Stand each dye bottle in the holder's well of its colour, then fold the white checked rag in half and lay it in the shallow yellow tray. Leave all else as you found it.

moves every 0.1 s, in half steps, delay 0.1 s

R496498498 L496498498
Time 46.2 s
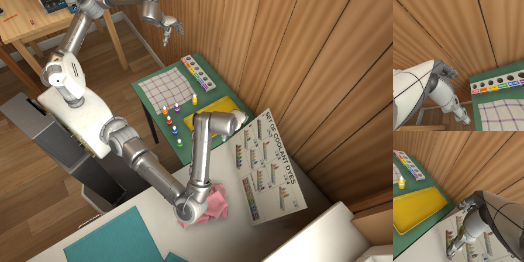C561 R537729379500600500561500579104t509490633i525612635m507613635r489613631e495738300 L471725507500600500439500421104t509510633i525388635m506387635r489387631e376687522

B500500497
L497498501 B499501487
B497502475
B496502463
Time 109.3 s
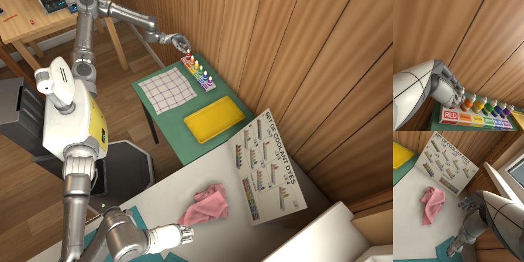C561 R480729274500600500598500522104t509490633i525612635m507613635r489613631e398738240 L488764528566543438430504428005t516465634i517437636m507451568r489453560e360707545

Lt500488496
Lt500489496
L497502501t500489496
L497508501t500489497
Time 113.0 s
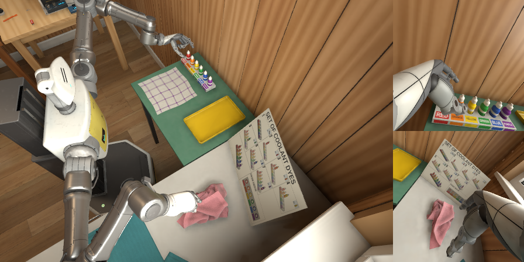C561 R490730300500600500597500525071t509490633i517608636m506547581r489544571e409725242 L488757519569557456438516423041t512489634i516410635m507453580r489457571e360703544

Re534538507
Re534540507
Re537540511
Re541544512
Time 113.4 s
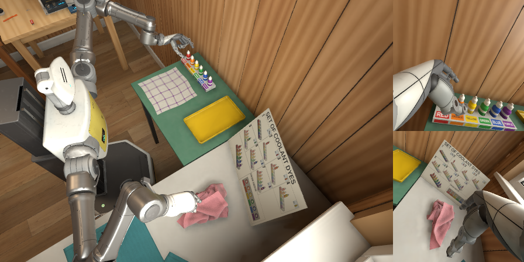C561 R491730300500600500597500525071t509490633i517608636m506547581r489544571e417734244 L488757519569557456438516423041t512489634i516410635m507453580r489457571e359704544

R509502524500498500500t501505501i499500500 L492498483505498503500
R529508565500496500500t501509501i499496500 L486494454517496510500
R540512589500494500500t502511501i500493500e525420512 L478494443525496516500
R543514593500494500500t502510500i500491499e535420519 L472500452523500522500
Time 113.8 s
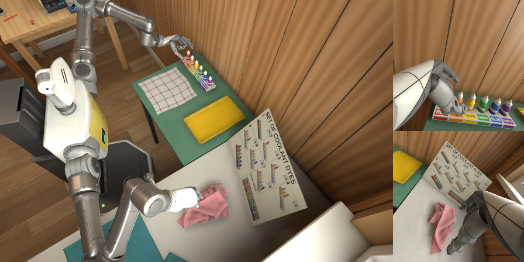C561 R495732309500600500596500527063t510497634i516604636m506547581r489544571e423727246 L486757513567564463438520424041t512489634i516410635m507453580r489457571e361704544

R540514589501496498500t501509499i500491499 L470502464521504525500
R535514587504496497500t502509500i500491500 L469504472519504526500
R532512588504494497500t500506500i500493500m500500499 L470504475519504526500
R531514594503494499500t500501500i500499500 L468506474520504527500
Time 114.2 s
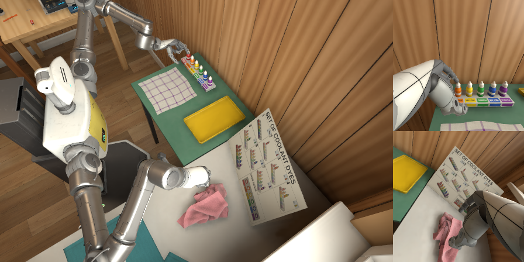C561 R503735328499600499595501531045t512509634i516592635m506547581r489544571e438721253 L479758507553580473434520428041t512489634i516410635m507453580r489457571e363702544

R529516604501494498500t500501500i500499500 L462508473521506530500
R522516609501494498500t501510500i501489500m500500499r500500499 L448514474520508529500
R515516611501492498500t500499500i500499500m500500501r501500500 L438520473518512528500
R508516612501492498500t500499500m500500501 L435522474518514528500
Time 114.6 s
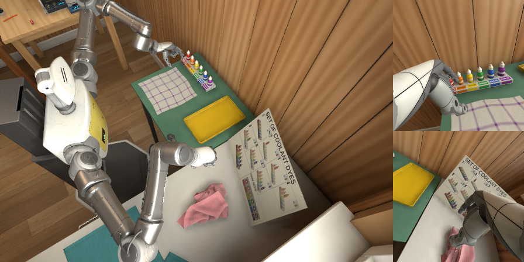C561 R509739351499600499594501535035t513514634i517585636m506547579r489544571e460729269 L469762501534593485427516434041t512489634i516410635m507453580r489457571e364701543

R503518612503494499500r500500501 L438524478517516530500
R498518609503494499500 L439526480517516530500
R490518608501494498500 L439526480517516530500
R481516608501494498500 L446522484513514524500
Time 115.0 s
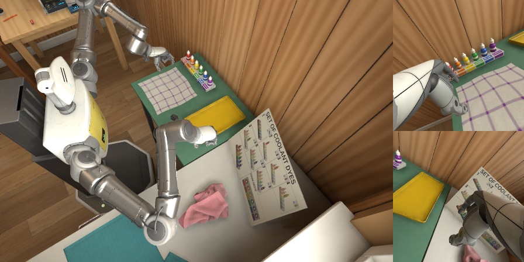C561 R510743378500600499592500540041t512511634i516590635m506547580r489544572e475733289 L453769497509600496416506445041t512489634i516410635m507453580r489457571e364700543

R474516607501494498500 L459516488509510518500
R468516606503492499500 L477508493
R463518604503494499500e531488581 L493502497
R455518601501494498500e526476581 L497500496499500502500
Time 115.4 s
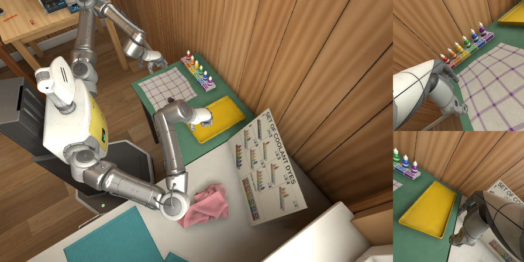C561 R503748401500600500590500544041t512511634i516590635m506547580r489544572e483733308 L447771496501600500414501449041t512489634i516410635m507453580r489457571e364701543

R451514596501494498500e523488588
R447514594502494501500e520488589
R443516593502494501500e512472583
R438516590e508476587 Le504496497
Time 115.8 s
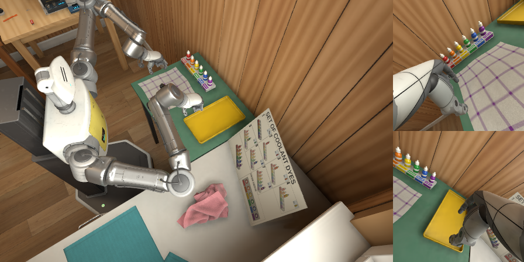C561 R492751423501600499588500548041t512511634i516590635m506547580r489544572e488728327 L447771496500600500414500449041t512489634i516410635m507453580r489457571e365701543

R436514589503496499500
R437520588502496501500
R440530587502496501500e493482590
R448550573e494490570
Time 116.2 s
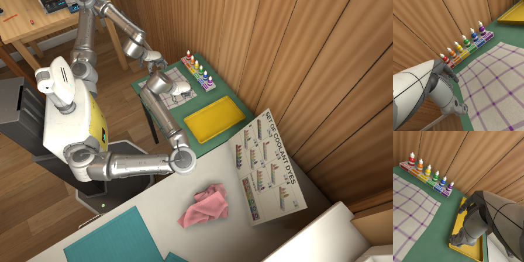C561 R479756443500600500586500550041t512511634i516590635m506547580r489544572e488725348 L447771496501600500414500449041t512489634i516410635m507453580r489457571e365700543

R459568554e493524557 Le502498501
R476568528e496542533
R490552511
R497524501
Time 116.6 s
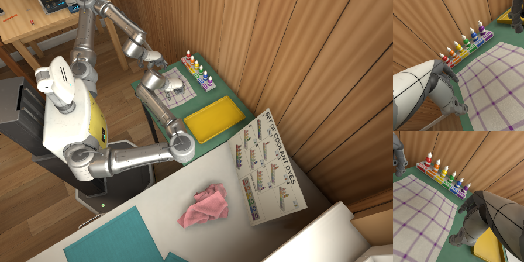C561 R474769451500600500586500551041t512511634i516590635m506547580r489544572e486731356 L447771496501600500414500449041t512489634i516410635m507453580r489457571e365699543

R497510496
hold
hold
hold
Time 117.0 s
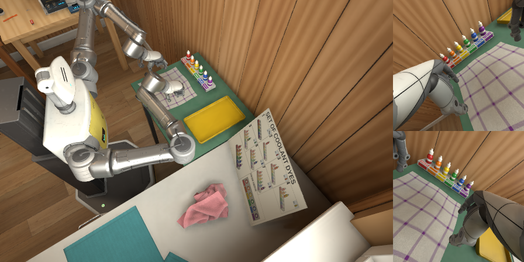C561 R473771451500600500586499551041t512511634i516590635m506547580r489544572e486732356 L447771496501600500414500449041t512489634i516410635m507453580r489457571e365699543

hold
R499496497
R498496495 L500496496
hold
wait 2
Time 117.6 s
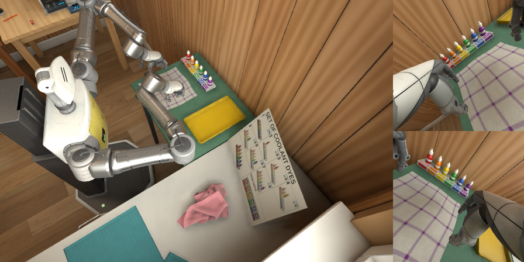C561 R473771450500600500586499551041t512511634i516590635m506547580r489544572e487732355 L447771495501600500414500449041t512489634i516410635m507453580r489457571e365699543

R498508499 L499510497
R498520499 L499522497
R501536498 L499536497
R501546498 L499544497
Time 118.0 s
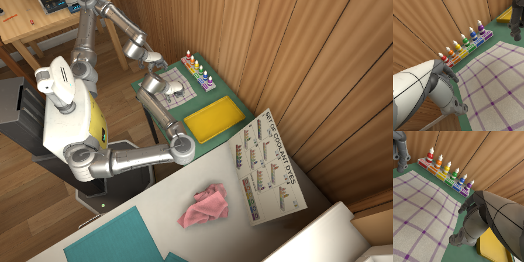C561 R473774451500600500586499551041t512511634i516590635m506547580r489544572e486735355 L447774495501600500414500449041t512489634i516410635m507453580r489457571e367701543

R499538497 L499538497
R499524497 L499524497
R497516496 L499514497
R497512496 L499510497
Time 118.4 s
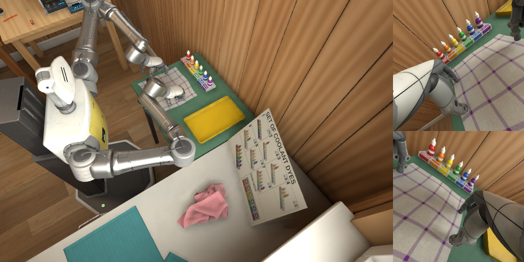C561 R473782450500600500586500551041t512511634i516590635m506547580r489544572e486740355 L447782495501600500414500449041t512489634i516410635m507453580r489457571e370703544

R499506497 L498506499
hold
hold
hold
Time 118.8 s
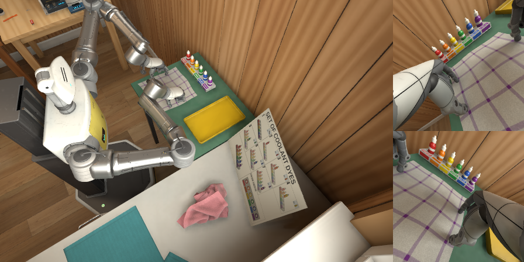C561 R473783450500600500586499551042t512511634i516590635m506547580r489544572e486740355 L447783495501600500414500449042t512489634i517409635m507453580r489457571e371703544

L498502499
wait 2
R498500499t501503500i500496500 L499504497t501497500i500504500
R497502501t501506500i500493500 L500504496t501494500i500507500
Rt502510500i500490500 Lt502490500i500511500
R500502500500502500500i500489500 Lt502489500i500513500
Rt501509500i500489500 Lt499500500i500501500
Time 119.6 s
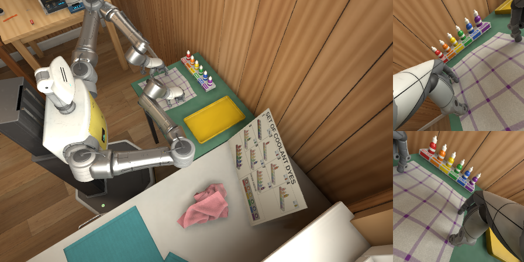C561 R473783451500600500586500551035t513514634i516584636m506547580r489544572e486740355 L447783495501600500414500449039t512487634i516413635m507453580r489457571e371703544

Rt501508500i500494500 Lt500491499i501509499m500500498r500500499
Rt501508500i500493500 Lt501482498i502517498m500500496r500500497
Rt500501500i500496500 Lt502476496i503523496
Rt500508499i501487498m500500499r500500498 Lt502477496i503522495m500500497r500500497
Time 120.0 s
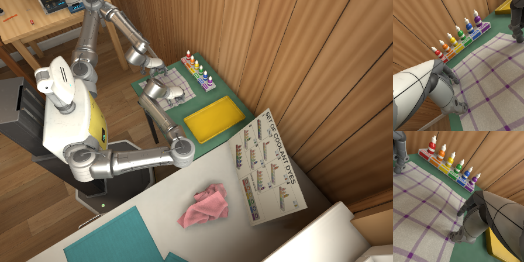C561 R473783451501600500586499550028t513519635i516580636m507547580r489544572e486740355 L447783495500600500414500449022t514479633i517428634m507453577r489457569e371703544

Rt501518496i503477494m500500496r500500497 Lt502478496i502515496m500500497r500500497
Rt502524494i504472492r500500497 Lt501485497i501509498m500500497r500500497
Rt502523494i503481494m500500496r500500497 Lt500490498i500506499m500500497r500500497
Rt500510498i501494499m500500497r500500497 Lt499498500i499501501m500500497r500499497
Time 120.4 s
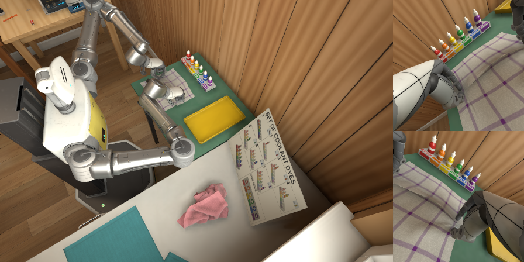C561 R473784451500600500587500550000t517537631i519555630m507547576r489544569e486741355 L448784495500600500414500449000t518458630i519443630m507453573r489457565e372703544

Rt498500501i499502502m500500497r500500497 Lt498503502i499497502m500500497r500499497
Rt499502500i500500501m500500497r500500497 Lt498502502i499499502m500500497
Rt500510497i501492497m500500497r500501497 Lt499494498i501506498m500499498r500499498
Rt500511497i502490497m500500497r500501497 Lt499491497i501508497m500499498
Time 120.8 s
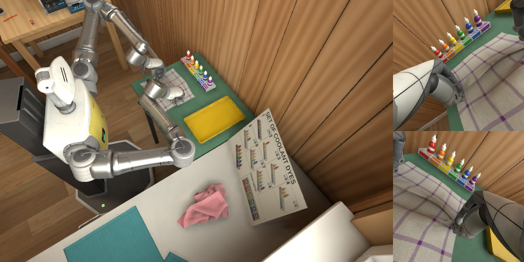C561 R473783451500600500587500550000t517538631i519555631m507547573r489544565e486741355 L448784495501600500414501449000t517458631i518443632m507453570r489456562e371703544

Rt500511497m500500497r500501497 Lt500490496i502509496r500499499
Rt500512496i501490496m500501497 Lt499492497i501508497m500499499r500499499
Rt500513496i501488495r500501498 Lt500491497r500499499
Rt501514495i502487494m500501498 Lt500491497i502510497
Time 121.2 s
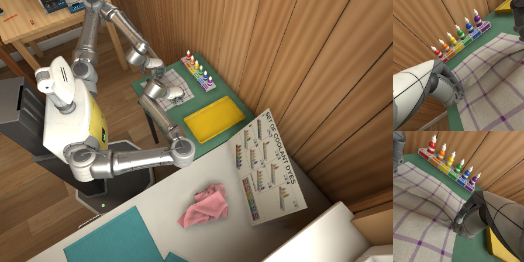C561 R473783451500600500587499550000t517539632i519554632m507548568r489545561e486741355 L447784495501600500414501449000t518456630i519445631m507451568r489454560e371703544

Rt501515495m500501499r500501499 Lt500490496i502510496
Rt501515495i503486494 Lt500489496i502511496
Rt501515495 Lt500488496i501511495
Rt501515495i501485494 Lt500488496
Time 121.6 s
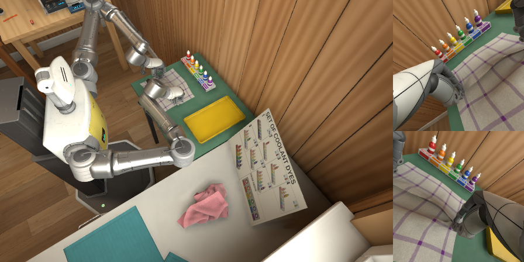C561 R473783451500600500587499550000t517540632i521553633m507549567r489546560e486741355 L447784495501600500414501449000t518456631i519445632m507451568r489454560e371703544

Rt501515495i500484493 Lt501487495i502512495
Rt501516495 Lt500487495
Rt501517494i503484493 Lt501487495i502513495
R497492496t501516494i501483492 L500490496t501487495
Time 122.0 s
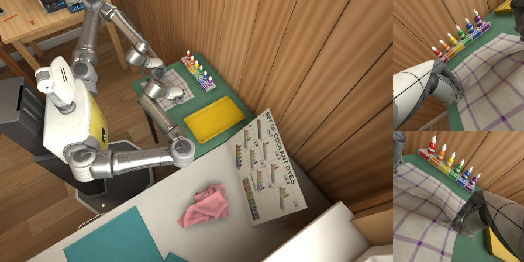C561 R473783451500600500587499550000t517542632i521552633m507549567r489546560e486741355 L447784495501600500414501449000t518456631i520445632m507451568r489454560e371703544

R499476497t501515494e502482501 L500476496t501486495i501514494
R498464499t501516494i503484492e501472507 L500464496t501486495
R496462500t501516494e501472507 L500462496t501485494
R496472500t499496502i498506502m500499503r500499502e500484504 L499472497t499505503i499494503m500502512r500503511
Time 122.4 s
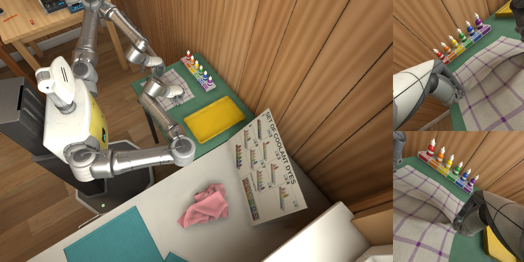C561 R473777451501600500587499550000t517542632i519552633m507549567r489546560e486736356 L448777494501600500414501449000t518456632i518445633m507451568r489454560e369702543

Rt500499502i499503502m500498513r500497511 Lt499502503i499497503
Rt500502501i499501501 Lt500500502i500499502m500501510
Rt501504500i500499500 Lt501496500i501503500r500500503
Rt501505500 Lt501492497i501508497m500499500r500499500
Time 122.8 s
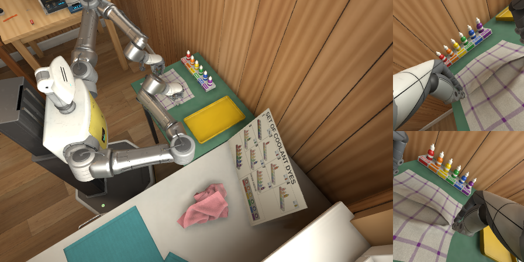C561 R473776451500600500587500550000t517541634i518555635m507547579r489543570e486735356 L448776494501600500414500449000t517458635i518442636m507453580r489457571e369701543

Lt502484494i503516493m500500497r500500497
Rt500503499i500497499 Lt502482493i503518492m500500496
Rt500504498i501494498m500500497r500501498 Lt501491497i501509497r500500497
R499498497t500504498r500500497 Lt500498499i498502499m500500497r500500497
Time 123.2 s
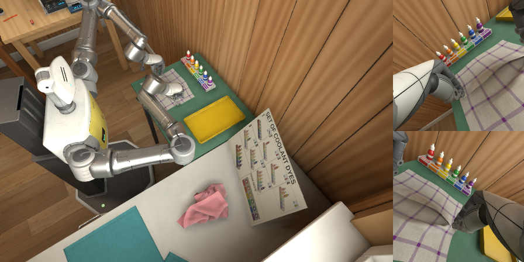C561 R473776451500600500587500550000t517543635i518556636m507547580r489543571e486735356 L448776494501600500414500449000t518455634i520445635m507453577r489457568e369701543

Rm500500496r500500497 L499496497m500500497r500500497
Rm500500497r500500497 Li500503499m500500497r500499497
Rm500500497
Rr500501498 Li501503499r500499500
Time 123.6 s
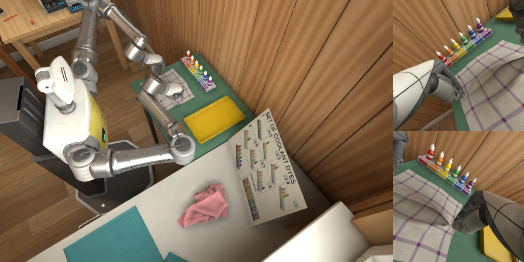C561 R473776451500600500587500550000t517542634i518555635m507547575r489544567e486735356 L448776494501600500414500449000t517457634i518444635m507453573r489455564e369701543

hold
R499500497t500503499i500498499 L498502499t500499499i500501499m500500501r500500501
R499506497t499496500i499506501m500500502r500500502 L498506499t499506500i499494501m500500503r500501503
R502512496t498487500i499516501m500500505r500499505 L498510499t497515500i498484501m500500506r500501505
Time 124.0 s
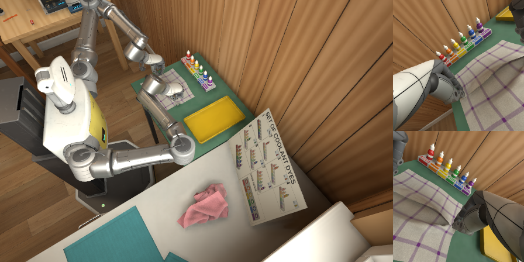C561 R473777451500600500587500550000t517541634i518558636m507547575r489544567e486735356 L448777495501600500414500449000t517460634i518440636m507453575r489456567e369701543

R502514496t497484500i498519500m500500506r500499505 L500512500t497517500i498482500m500500506r500501506
R500510496t498489500i499514499m500500502 L500510500t498512500m500500503
Rt499495500m500500501 L498504499t499505500m500500502
R498502499 L496504498i500498500
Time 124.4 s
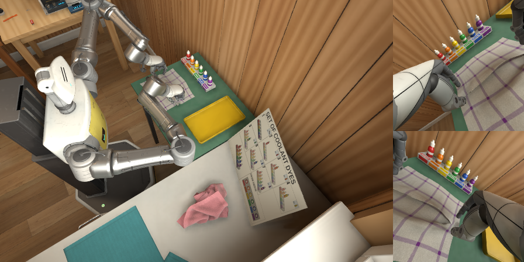C561 R473779451500600500587500550017t515527634i516575635m507547580r489543571e486737355 L448779495501600500414500449019t515474634i516425635m507453580r489457572e370702544

R498512499 L497512496
R499520497 L499518497
R499520497 L501518498
R499514497 L499512497
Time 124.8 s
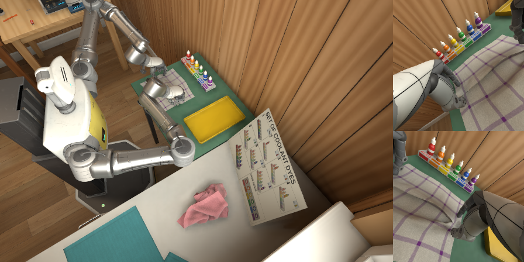C561 R473783451500600500587500550018t515527634i516575635m507547580r489543571e486740355 L448783495500600500414500449019t515474634i516424635m507453581r489457572e371703544

L498504499t500499500
hold
Lt501496499i501505499m500500499r500500499
Lt502492498i501509498m500500496r500500497
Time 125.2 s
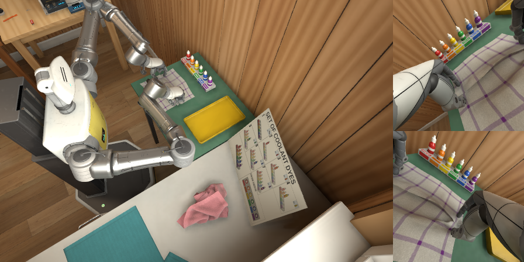C561 R473783451500600500587500550018t515527634i516575635m507547580r489543571e486740355 L448783495501600500414501449018t515473634i517425635m507453580r489457572e371703544

Rt499495500i500504500 Lt501492499m500500497
Rt499491500i500507500 Lt499500500i500501500m500500499r500500499
Rt498489500 Lt498510501i499491501m500500502r500500502
Rt498489500i500504500 L499500497t498513501i499488501
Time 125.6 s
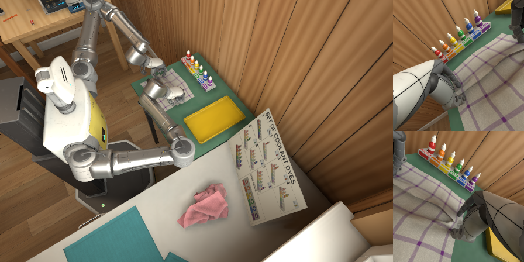C561 R474783451500600500587500550026t514522634i516581635m507547580r489543571e486740355 L448783495501600500414501449016t515472633i517428634m507453579r489457570e371703544

Rt498490500 Lt498512501i499488501m500500502
Rt499491500 Lt498509501i499489501
Lt499507501i499491501
Lt499506501i499492501
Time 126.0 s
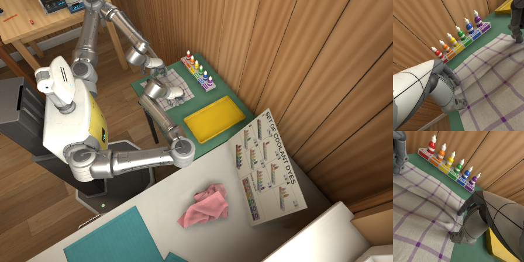C561 R474783451500600500587500550032t513516633i517582635m507547580r489543571e486740355 L448783495501600500414501449027t514479634i516420635m507453580r489457571e371703544

Rt499492500i500505500 Lt499507501i500492501
Rt498489500i499510500 Lt498511500i500488500
Rt498487500i500513500 Lt498512500i500487500
Rt498489500i499511500 Lt498512499
